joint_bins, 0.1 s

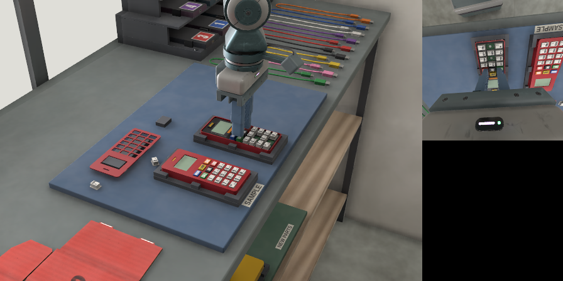R joints 8 34 21 106 -18 43 28, 550 70 49, 0 0 -100, 8 100 0, 19. Torso joints 482. Camera 302 816 556, 31 -76 -57, -92 -38 0

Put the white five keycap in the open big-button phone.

125 127 126 126 130 130 135 45 128
